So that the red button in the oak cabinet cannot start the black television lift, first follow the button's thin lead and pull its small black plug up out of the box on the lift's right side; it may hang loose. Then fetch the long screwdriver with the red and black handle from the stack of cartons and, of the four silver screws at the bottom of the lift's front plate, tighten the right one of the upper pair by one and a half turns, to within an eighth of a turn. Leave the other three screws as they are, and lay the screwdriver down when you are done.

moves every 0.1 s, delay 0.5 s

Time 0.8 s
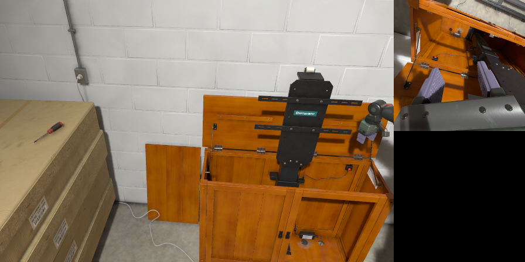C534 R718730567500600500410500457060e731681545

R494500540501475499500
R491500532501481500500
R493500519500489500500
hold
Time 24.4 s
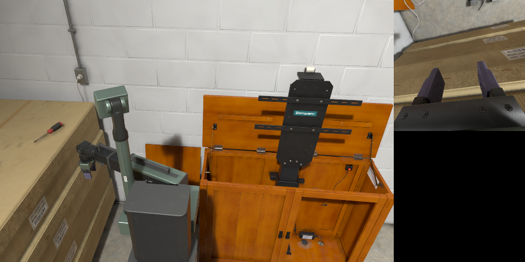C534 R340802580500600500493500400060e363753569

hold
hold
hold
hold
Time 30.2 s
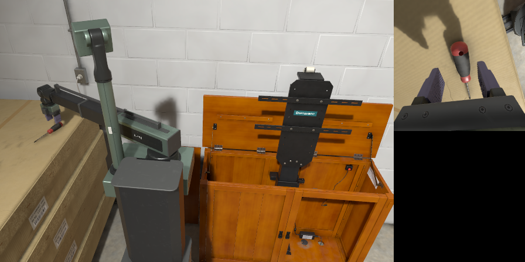C534 R284739630500600500590499455060e305690616

hold
hold
hold
R500505500e500505500
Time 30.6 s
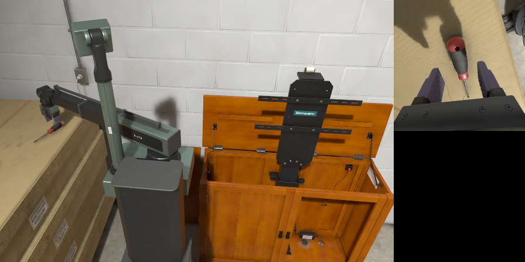C534 R284739627499600501590501455060e305690613

R500514500e500513500
R500521500e500520500
R500524500e500522500
R500523500e500522500
R500518500e500518500
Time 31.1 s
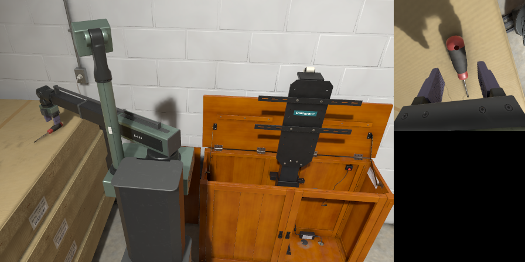C534 R284739626500600501589501455060e305690613

R500509500e500509500
hold
hold
R500499500500500500460
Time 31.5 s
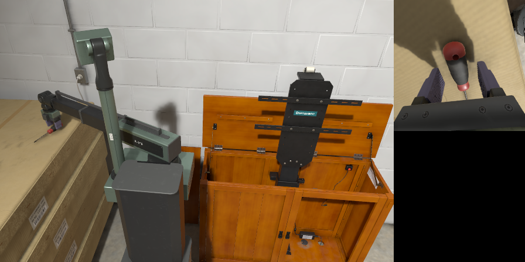C534 R284748626500600501589501455060e305698613

R500500500500500500460
R500500500500500500460
hold
R500500500500500500460
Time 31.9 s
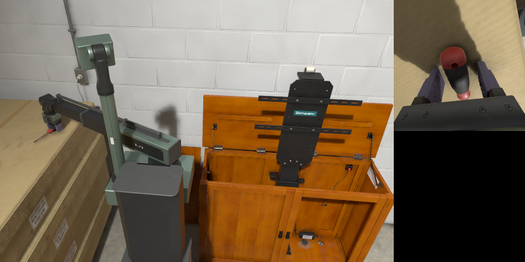C534 R284752626500600501589501455060e305703613

R500500500500500500464
hold
hold
hold
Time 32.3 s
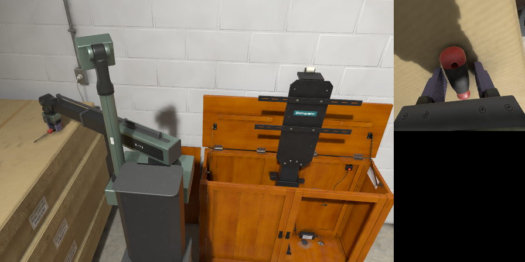C534 R284752626500600501589501455050e305703613

hold
R500498500
R500493500e500493500
R500487500e500487500
R500485500e500485500
R500489500e500489500
hold
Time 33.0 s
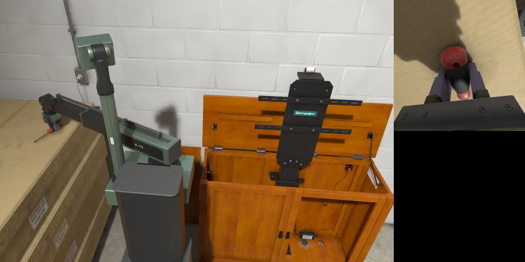C534 R284752626500600501589501455033e305703613

hold
hold
hold
R507500500500508500500
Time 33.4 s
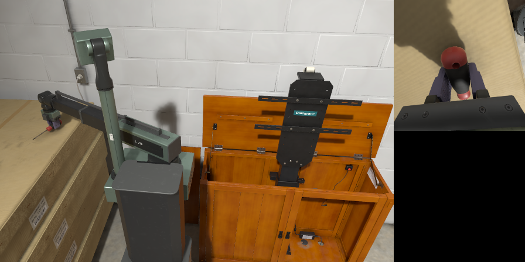C534 R284746626500600501589501455033e305698613

R513500500500516500500
R519500501499523500500
R522500501499528500500
R524500501500529500500
R524500500500529500500
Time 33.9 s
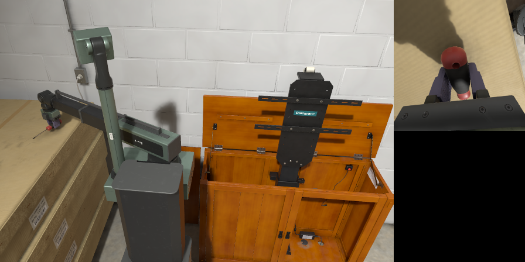C534 R284746626500600501589501455033e305697613

R524500500500530500500
R523500501500530500500
R523500501500530500500
R523500501500528500500
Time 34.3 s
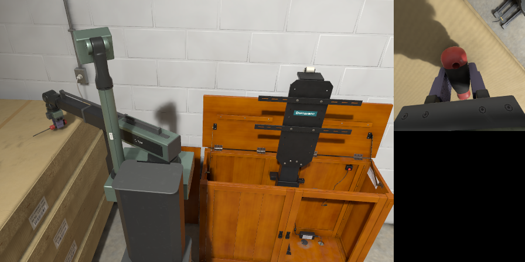C534 R290746627500600500574500432033e313697613

R519500500500523499500
R513500500500517499500
R506500500500509500500
R502500500
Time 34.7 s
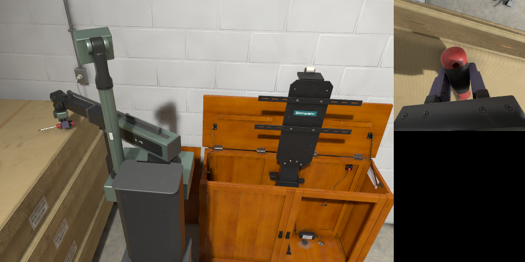C534 R301746627500600501536501407033e323697612

hold
hold
R500502500
R500508500e500509500
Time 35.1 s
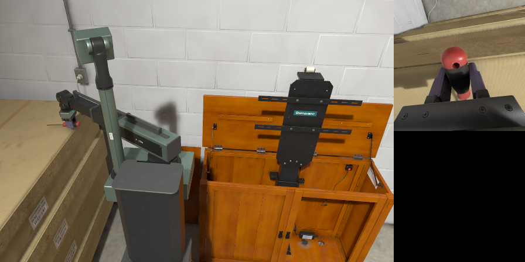C534 R311746627501600501494501400033e330697612

R500515500e500515500
R500516500e500516500
R500510500e500510501
hold
R500500500
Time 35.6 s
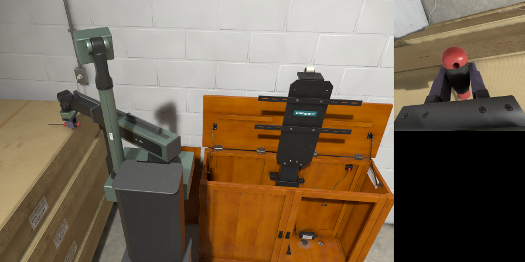C534 R311746627500600501492501400033e331698612

hold
hold
hold
hold
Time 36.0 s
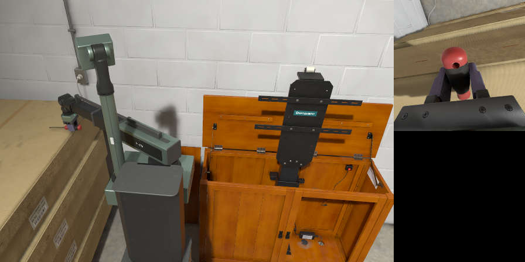C534 R311752627500600501492501400033e331703612

hold
hold
hold
hold
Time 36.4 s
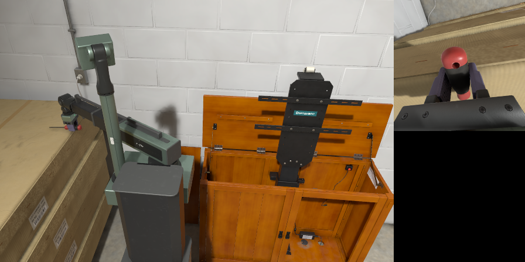C534 R311752627500600501492501400033e331703612

R500500500500500500525
hold
hold
hold
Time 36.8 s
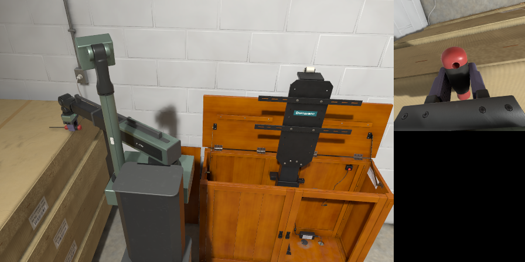C534 R311752627500600501492501400033e331703612

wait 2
R500500500500500501500
R499500500501500506500
R499499500501500513500
R499496500501500521500
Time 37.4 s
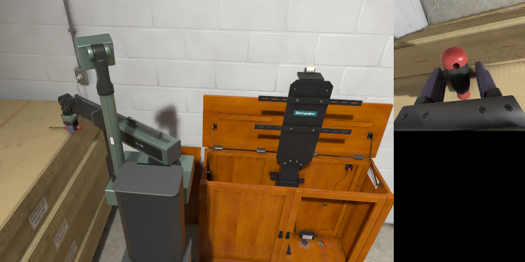C534 R311752627500600501492501400054e331703612

R499491500502500526500
R499485500503500528500
R498480500502500528500
R498476500502500528500
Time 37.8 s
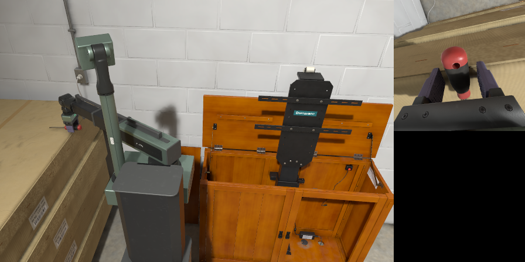C534 R311752627497600501492501400058e332703611

R499472500502500529500
R500467500503500529500
R500464500503501529500
R500461500502500529500
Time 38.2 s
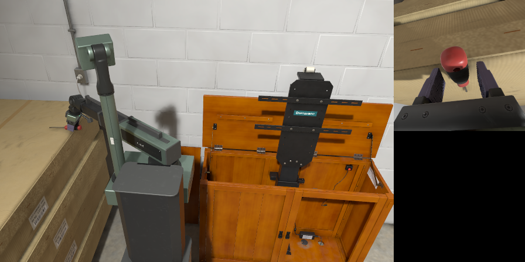C534 R310748627462592504492501400058e348703609

R501458500502500529500
R502455500502500529500
R503454500503500528500
R504461501502501524500
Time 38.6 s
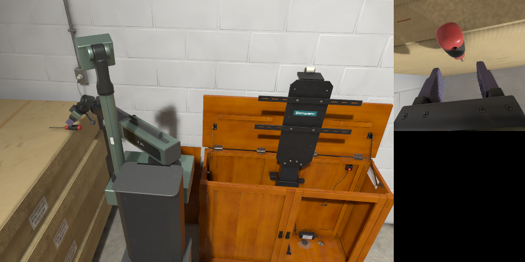C534 R310736627427568506492501400058e363703607

R504470501501501518500
R502482500501500511500
hold
R500498500
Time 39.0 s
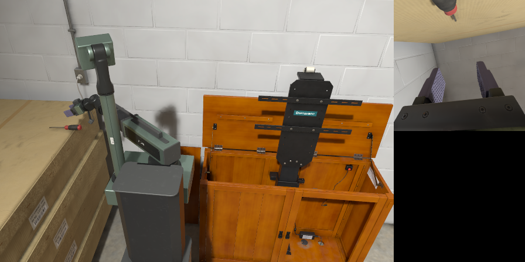C534 R310719627406532508492500400058e373703605

hold
hold
R500503500
R500508500e500508500
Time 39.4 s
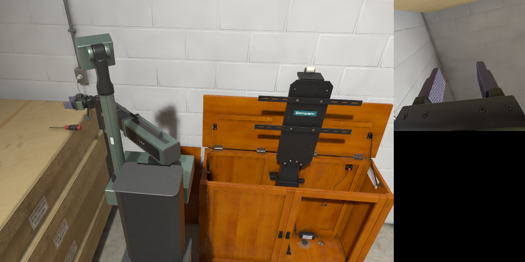C534 R312706627401507509491500400058e377703604

R500514500e500514500
R500520500e500518500
R500525500e500521500
R500529500e500522500
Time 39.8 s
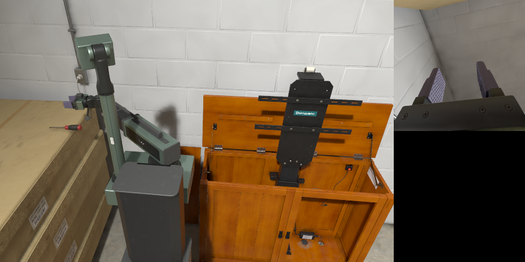C534 R312706627401506509491500400058e377703604

R500528500e500521500
R500525500e500521500
R500525500e500521500
R500525500e500521500
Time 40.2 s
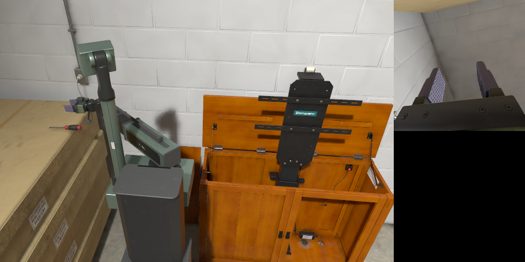C534 R312711627401506509491500400058e377709604

R500525500e500521500
R500524500e500521500
R500524500e500521500
R500524500e500521500
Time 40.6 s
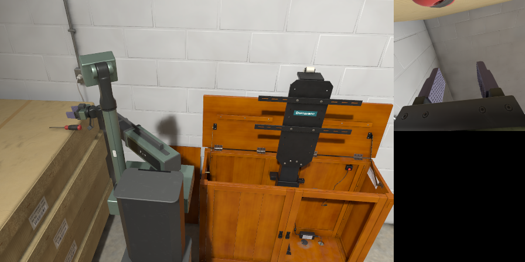C534 R312724627401507509491500400058e377719604

R500525500e500521500
R500525500e500521500
R500524500e500521500
R500520500e500521500
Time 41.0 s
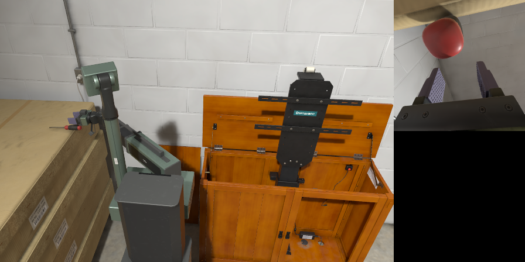C534 R312734627401507509491500400058e377729604

R500514500e500518500
R500507500e500509500
hold
hold
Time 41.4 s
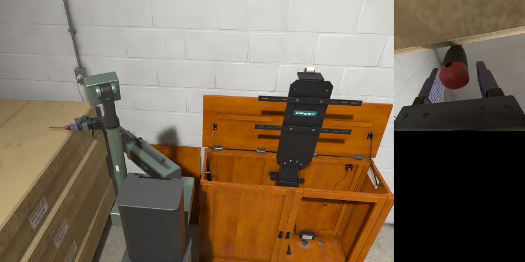C534 R312742627401507509491500400058e377739604

R500500500500500500460
R500500500500500500460
R500500500500500500460
hold
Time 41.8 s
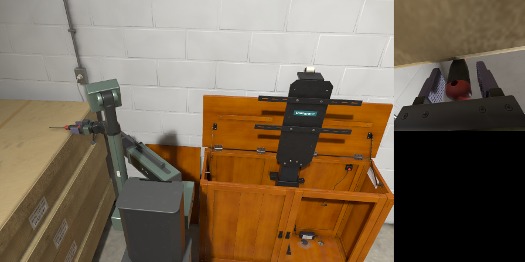C534 R312749627401505509491500400058e377746604

R500500500500500500460
R500500500500500500490
R500500500500500500490
R500500500500500500490
hold
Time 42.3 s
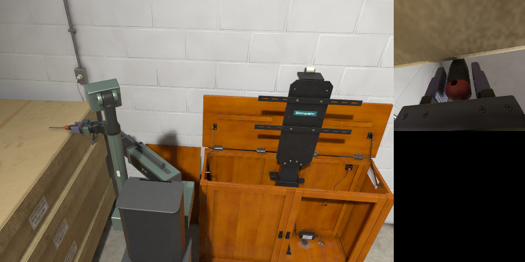C534 R312749627401505509491500400035e377746604

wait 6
R510491501500500505500
R523483503499500510500
R539485509496501509500
R551491516492502506500
R558495518489502504500
R559497517488502503500
R559499514487502502500
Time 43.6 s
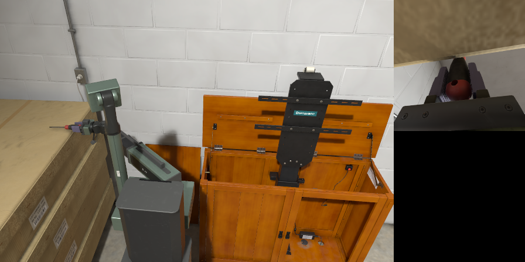C534 R313747627400502509491499400033e379746604

R560500511487502502500
R560501508487502501500
R560502505486502501500
R560502502486502501500
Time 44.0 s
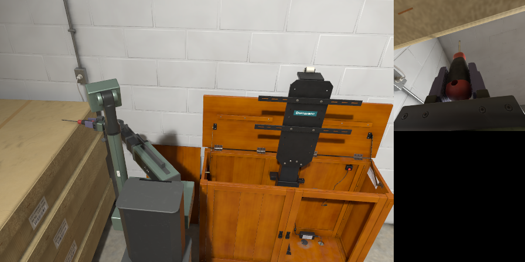C534 R331743632401494511489490401033e397746607

R561502499486502501500
R561502497485502501500
R560502496485503502500
R560501496485503503500
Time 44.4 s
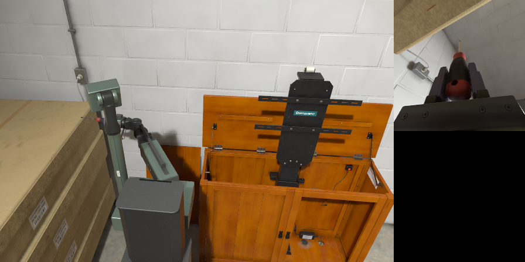C534 R361743638401494516487468406033e419746607

R560501495485504503500
R560500494484504504500
R560499493484505505500
R560499494484506505500
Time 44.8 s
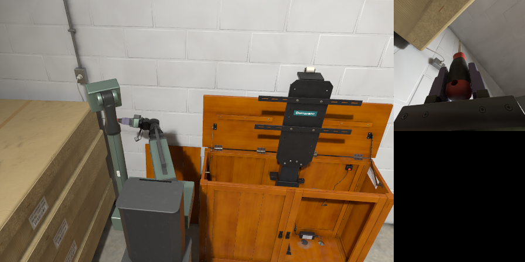C534 R388744638402496520485448416033e441746604

R561499493483506506500
R561499493483506507500
R560499492484507507500
R560499491484508507500
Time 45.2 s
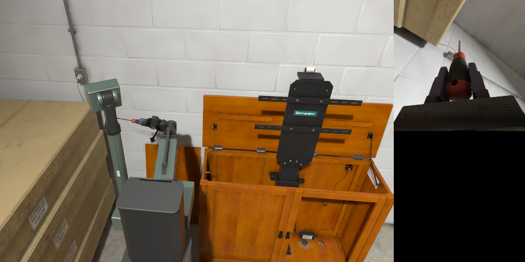C534 R415744635403496526484430431033e461746598

R560499490484508508500
R559500488484509508500
R559500485484509509500
R558499481485509510500
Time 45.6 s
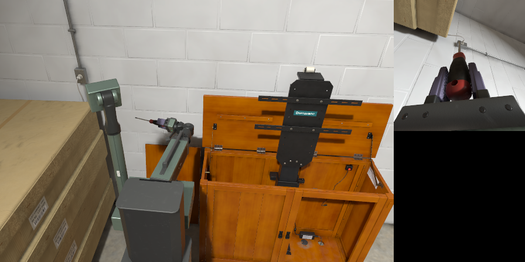C534 R442744632407496536486413452033e481746591

R557499479486510510500
R555498476486510511500
R555498474486510512500
R554498472487511513500
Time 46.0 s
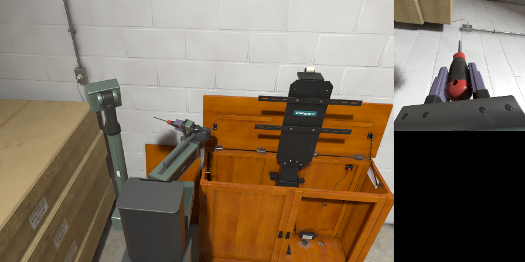C534 R469744627412495548492403476033e499746582

R552497469488512513500
R551497466489513514500
R550498464489513515500
R548498463490513515500
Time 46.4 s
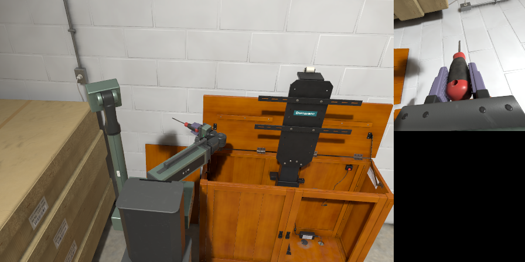C534 R494743617421494561505400498033e515746570

R547498461491514516500
R545500458491515516500
R543501456491515516500
R540502455491514517500
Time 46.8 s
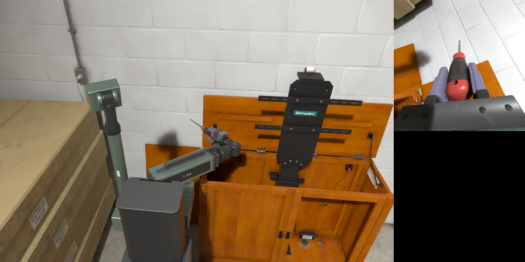C534 R517742603435493576526404513033e528746554

R539503455491514518500
R538504456492514519500
R538505459493514519500
R539505464494513520500
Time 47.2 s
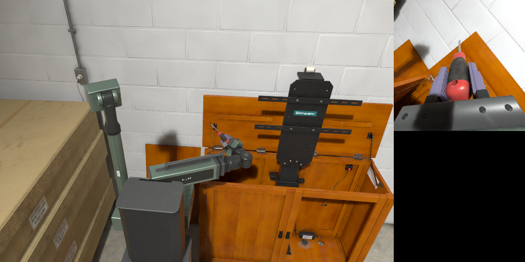C534 R536742588452491587548414518033e536746536

R540504469495512521500
R543503477497511522500
R546502485498510523500
R549502490499509523500
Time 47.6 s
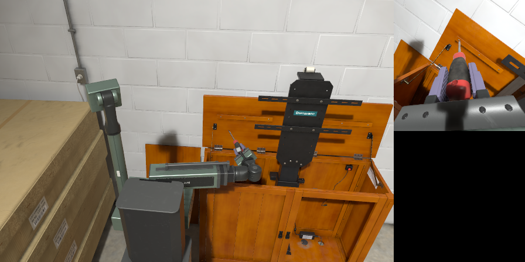C534 R555743566476494597575435515033e542746517

R548502491500509522500
R539502493500508518500
R528502495500506513500
R515501498500503507500
